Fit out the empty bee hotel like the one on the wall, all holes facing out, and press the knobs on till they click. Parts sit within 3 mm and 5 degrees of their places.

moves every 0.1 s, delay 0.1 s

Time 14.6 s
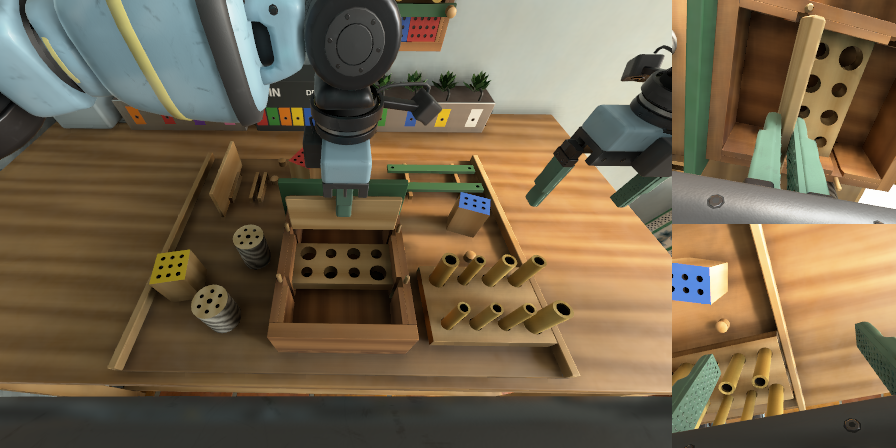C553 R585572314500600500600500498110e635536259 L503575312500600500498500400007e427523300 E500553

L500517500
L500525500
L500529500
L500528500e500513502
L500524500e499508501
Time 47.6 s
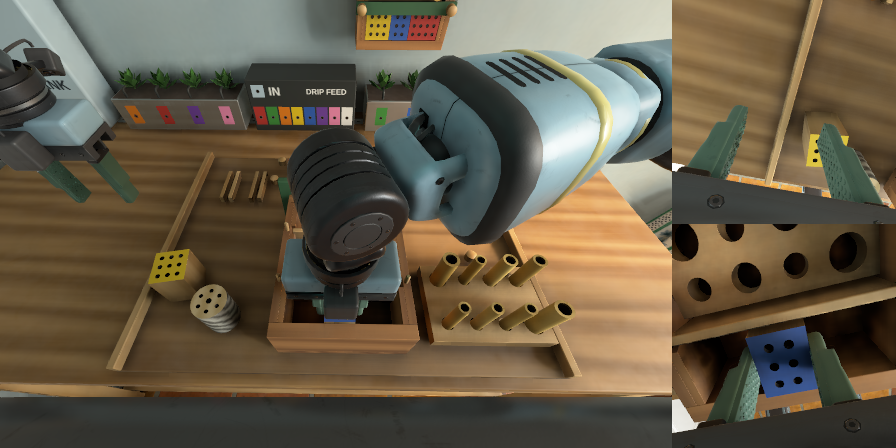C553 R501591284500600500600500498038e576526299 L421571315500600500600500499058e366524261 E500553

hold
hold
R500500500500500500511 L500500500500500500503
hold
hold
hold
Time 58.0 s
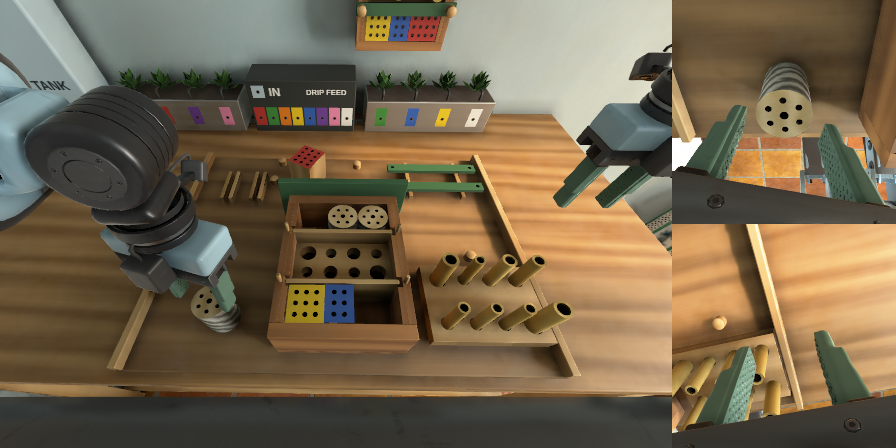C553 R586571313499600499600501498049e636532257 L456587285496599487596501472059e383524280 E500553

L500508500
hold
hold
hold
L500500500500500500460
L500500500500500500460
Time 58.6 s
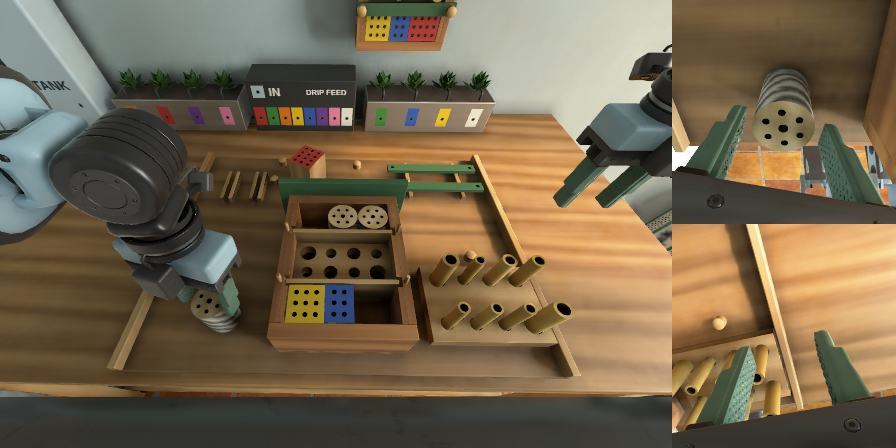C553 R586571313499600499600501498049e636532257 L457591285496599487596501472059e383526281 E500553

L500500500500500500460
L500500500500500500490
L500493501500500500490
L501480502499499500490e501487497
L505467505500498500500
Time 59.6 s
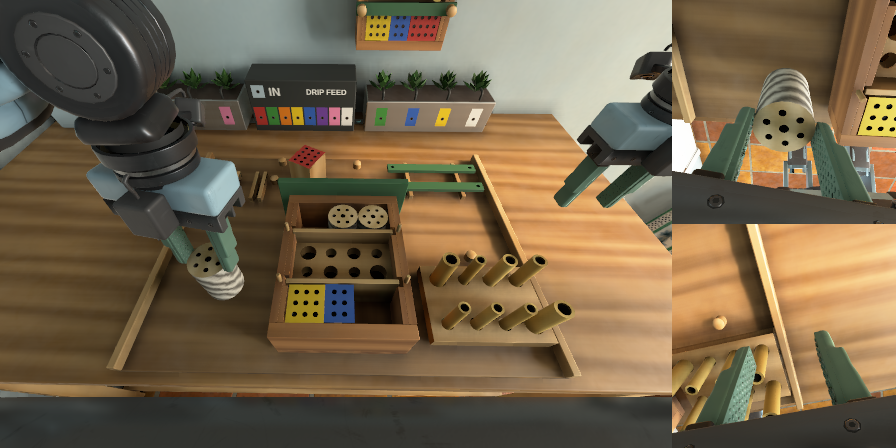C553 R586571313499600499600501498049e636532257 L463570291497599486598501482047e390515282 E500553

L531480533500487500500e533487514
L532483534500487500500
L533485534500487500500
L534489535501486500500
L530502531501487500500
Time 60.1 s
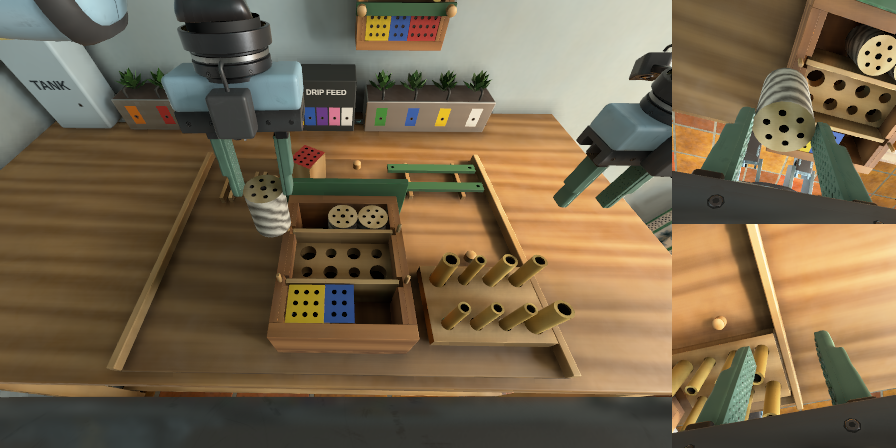C553 R586571313499600499600500498049e636532257 L480559309500599485600501506047e408508290 E500553

L522518524501491500500
L512527515501495500500e514510508
L505525506e505509505
L501516501500499499500e498506502
L500507500
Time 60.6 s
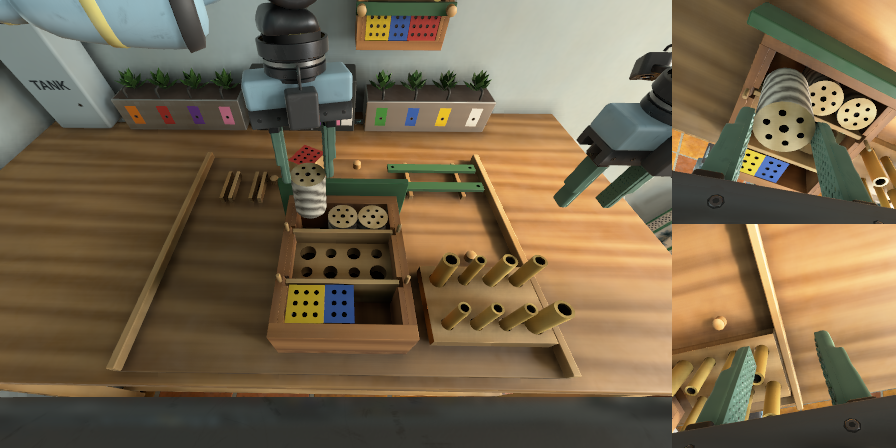C553 R586571313499600499600501498049e636532257 L491567320502599486598501520047e419511295 E500553

L500502500500500500500
hold
hold
L499502500500500500508
L499505500
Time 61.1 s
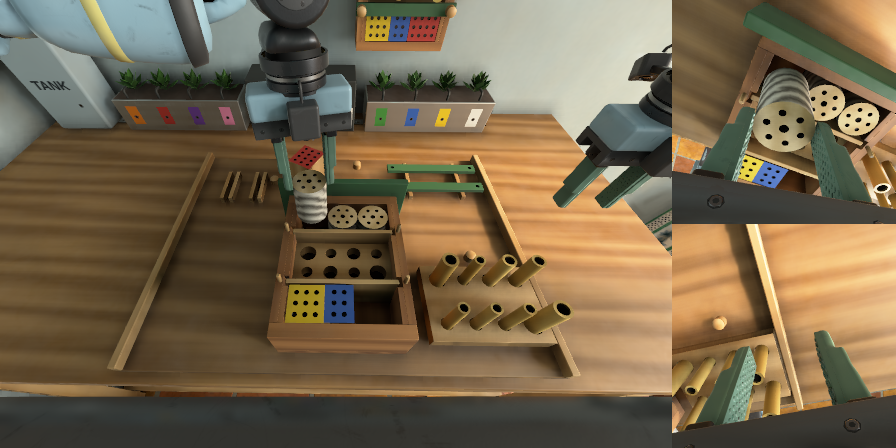C553 R586571313499600499600501498049e636532257 L491569320502599486598501520047e419512295 E500553

L500507500
L500509500
L500516500
L500522500
L500526499
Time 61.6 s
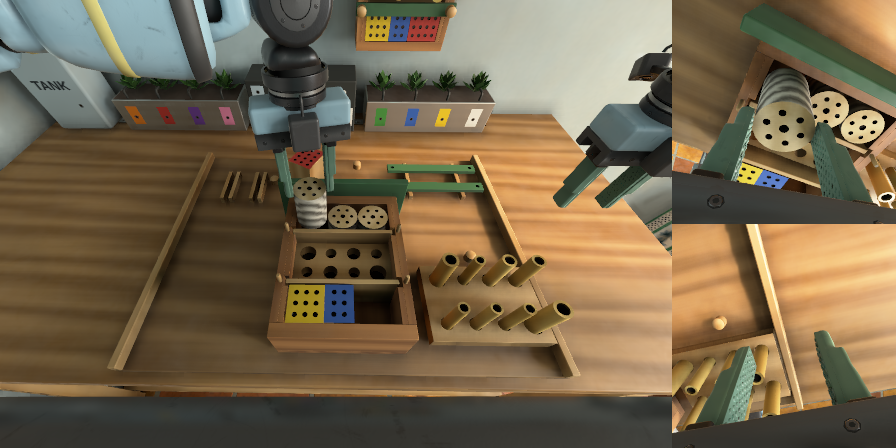C553 R586571313499600499600501498049e636532257 L490574320502599486598501520048e419515296 E500553

L500525500
L500522500
L500516500e502505502
L500509499
hold
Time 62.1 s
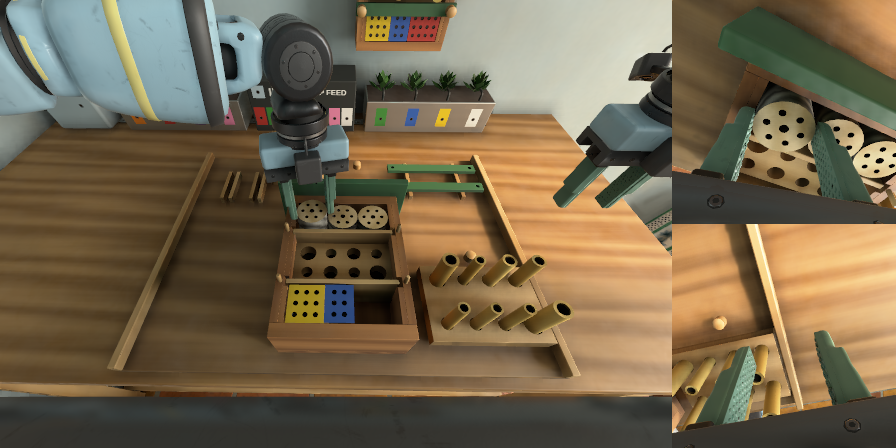C553 R586571313499600499600501498049e636532257 L490586320502599486598501520048e419521298 E500553

L500500500
hold
L500500501500500500516
hold
L500500500
hold
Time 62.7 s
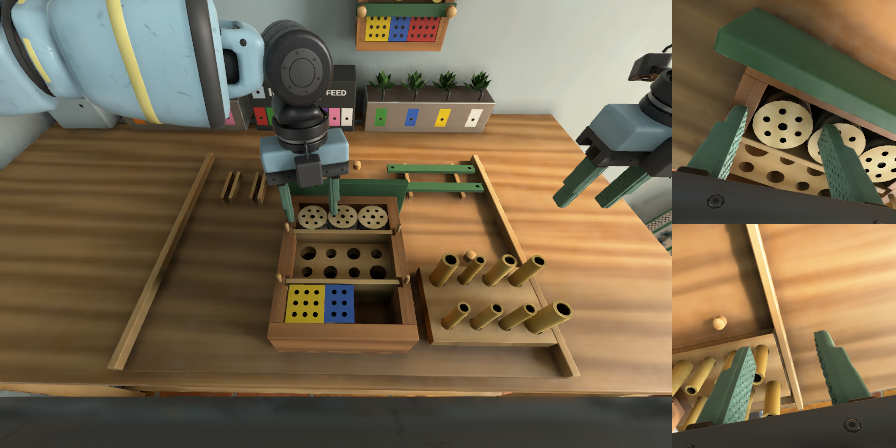C553 R586571313499600499600501498049e636532257 L490587320502599486598501520064e419521298 E500553

L500497500
L500483502500501500500
L499469506501503500500
L497465517503509500500
L495471530504515501500
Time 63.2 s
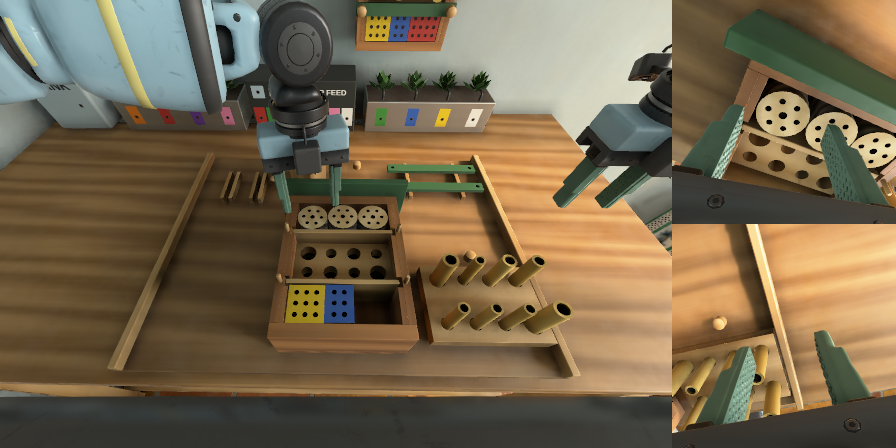C553 R586571313499600499600501498049e636532257 L490580321502599487598501518064e419518297 E500553

L495487539505520501500e515497502
L495503544506522500500
L494513546507523499500
L494517545507524499500
L494518545507524498500
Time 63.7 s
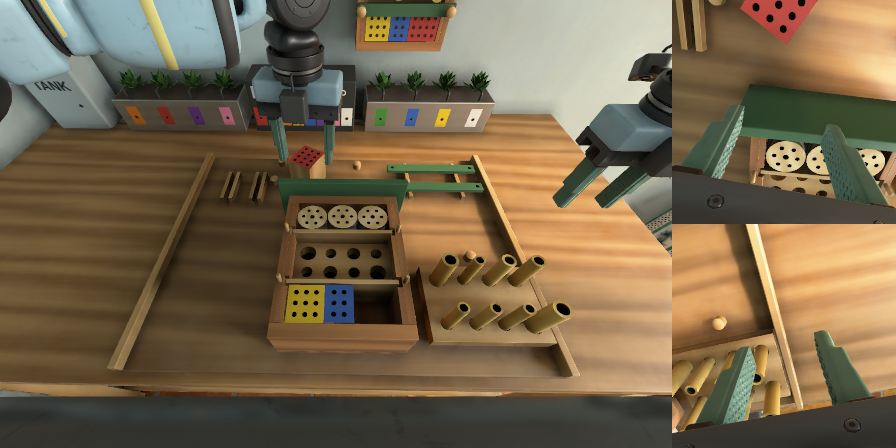C553 R586571313499600499600501498049e636532257 L488575341499600496599500483064e425519299 E500553

L495519543507522498500e513516505
L496520534506517498500e510513504
L498519522504511498500
L499512510502506499500
L500504503
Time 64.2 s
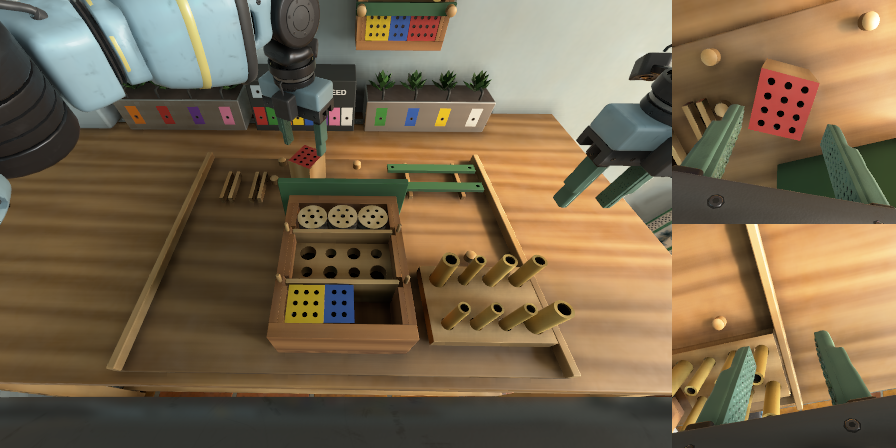C553 R586571313499600499600501498049e636532257 L486584360503600505587500451064e431527301 E500553

hold
hold
L500506500
L500511500
L500514500
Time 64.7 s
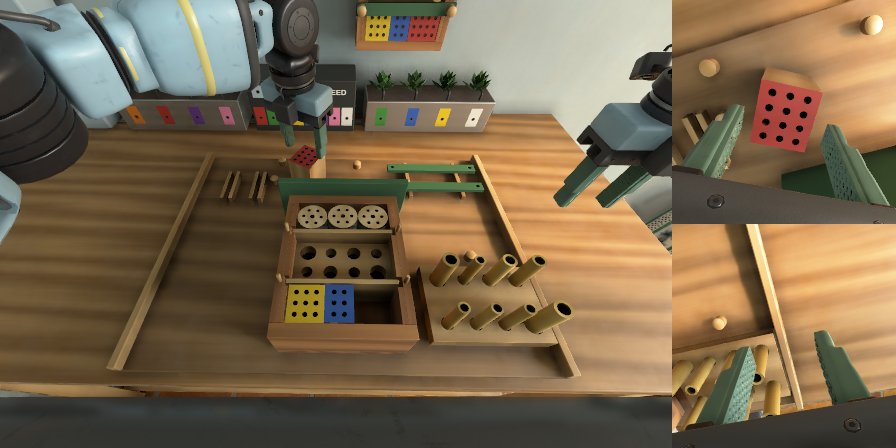C553 R586571313499600499600501498049e636532257 L486587361503600506586500449064e432528301 E500553

L500512500
L500508499
hold
hold
hold
L500500500500500500460
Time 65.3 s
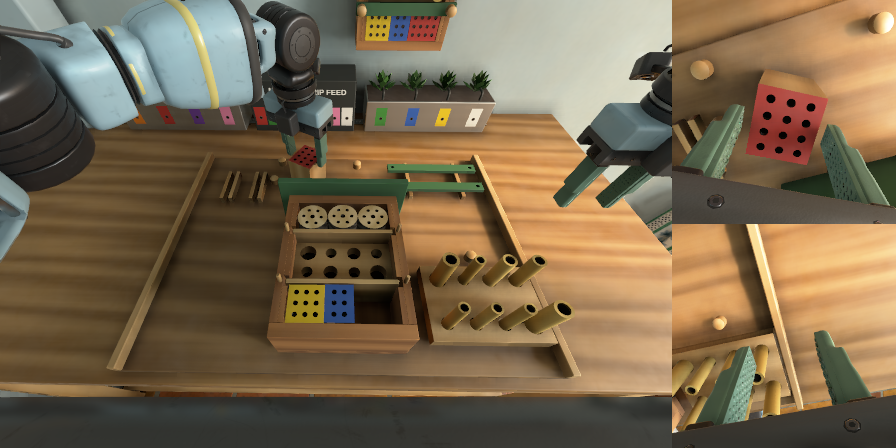C553 R586571313499600499600501498049e636532257 L486591361503600506586500449064e431531301 E500553

L500500500500500500460
L500500500500500500460
L500500500500500500490
L500492500500500500490
L500479500500500500490
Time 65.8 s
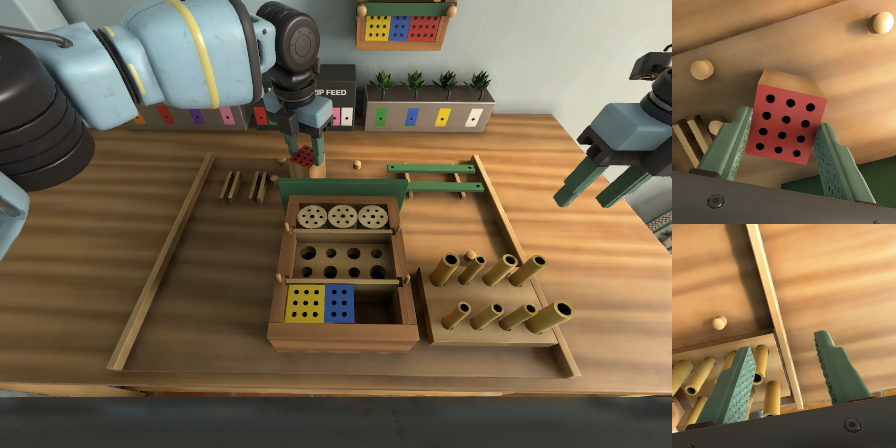C553 R586571313499600499600501498049e636532257 L486591361503600506586500449050e431531301 E500553

L501464500
L501453498e504476496
L503449492500503500500e502471494
L506451483500507500500
L510461471500511500500
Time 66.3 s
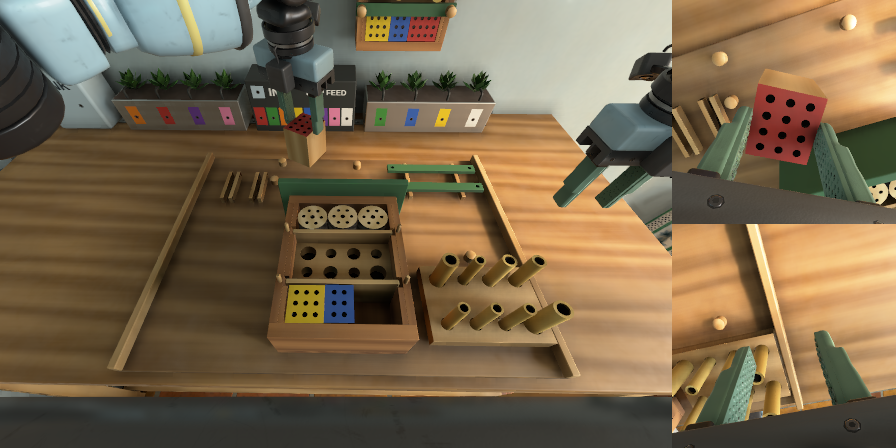C553 R586571313499600499600501498049e636532257 L487569359503600506584500446050e432521300 E500553

L514471461500515500500
L517484454500518500500
L518493450499519500500e487491495
L519498449499520500500e490491495
L519499449499520500500e493493496
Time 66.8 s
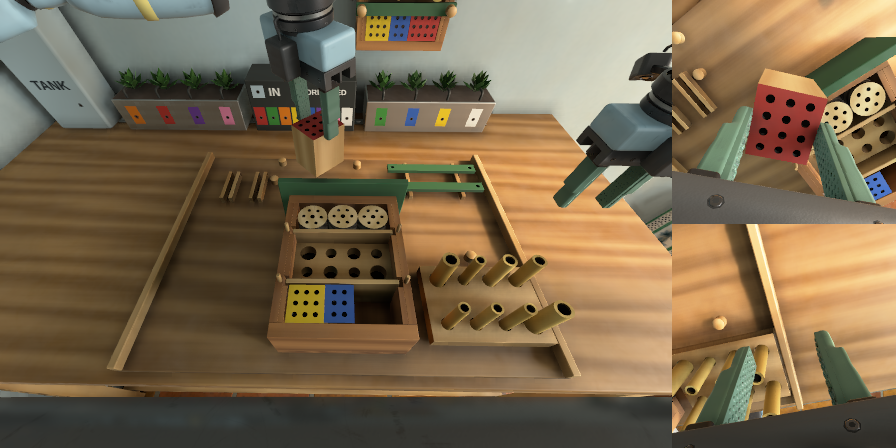C553 R586571313499600499600501498049e636532257 L495558336505600505564501423050e425513296 E500553

L519499449500520500500e497496498
L519500449500519500500e501497499
L519500449499519500500e506495499
L519499448499520500500e509494499
L519499449499520500500e512496500
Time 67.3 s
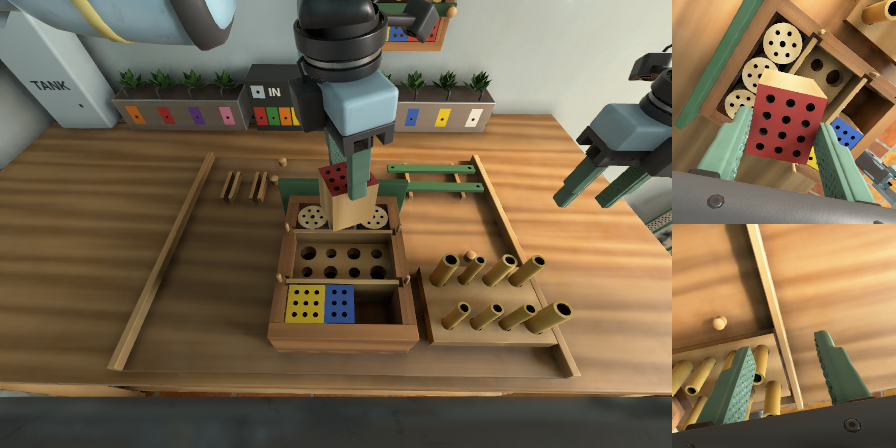C553 R586571313499600499600501498049e636532257 L504558308506600503532501405050e424510295 E500553

L519499449499520500500e515496500
L517506454500518500500e516498501
L514518462500514500500e515504503
L509525474499510500500e511510505
L504525488e506511505
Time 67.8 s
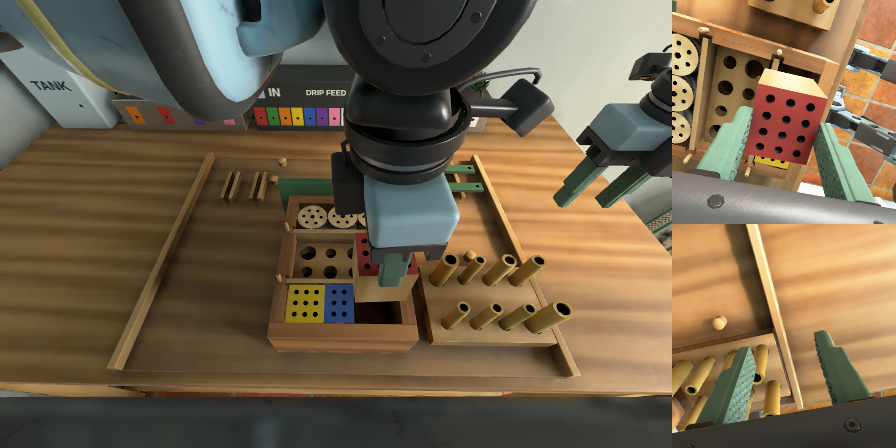C553 R586571313499600499600501498049e636532257 L513563284506600501501501400050e432508295 E500553

L501517497
hold
L500501500
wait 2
L500501501
L500503501500501500500
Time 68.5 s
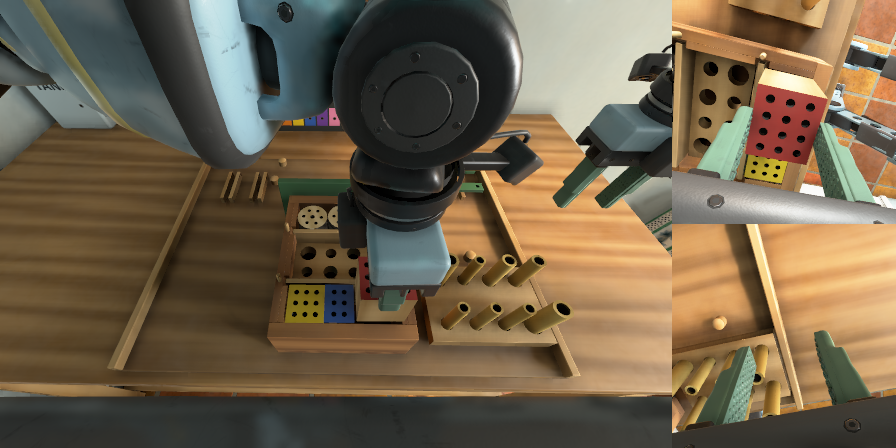C553 R586571313499600499600501498049e636532257 L513569283506600500499500400050e434512297 E500553

L500505500
L500506500
L500506500
L500504500
L500500500
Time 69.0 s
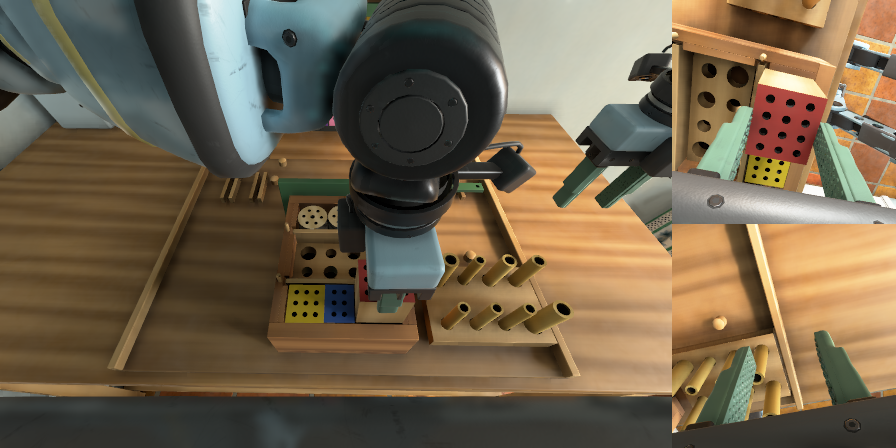C553 R586571313499600499600501498049e636532257 L513571283506600500498500400050e434513297 E500553

hold
hold
L500499500
hold
hold
L501498500
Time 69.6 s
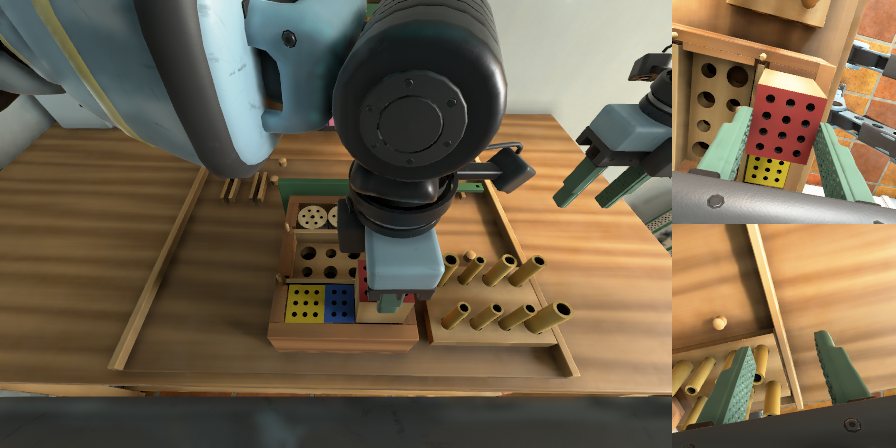C553 R586571313499600499600501498049e636532257 L513571283506600500498500400050e434513297 E500553

L501496500
hold
hold
hold
L499500500
hold
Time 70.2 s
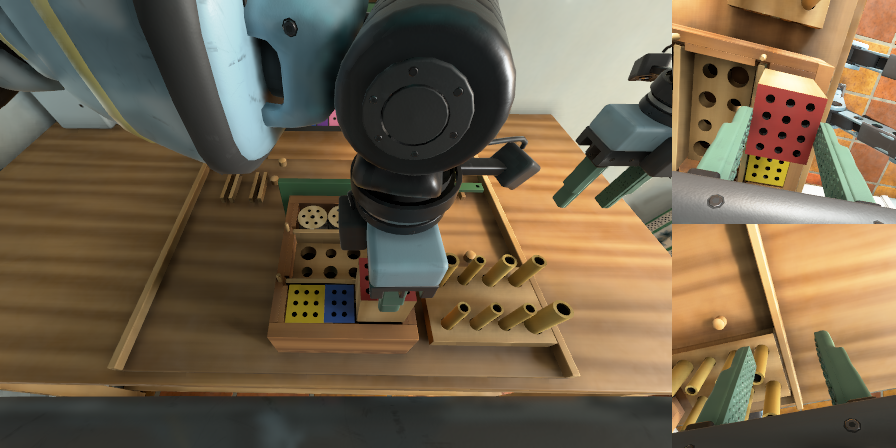C553 R586571313499600499600501498049e636532257 L513570283506600500498500400050e434513297 E500553

L499501499
L500504499
L500505500
L500504500
L500502500
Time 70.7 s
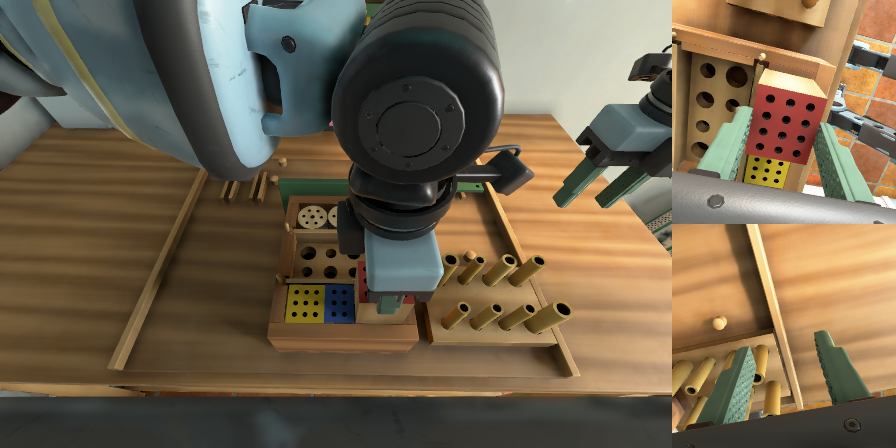C553 R586571313499600499600501498049e636532257 L513572283506600500498500400050e434514298 E500553

hold
hold
L500508500500500499508
L500516500
L500523500
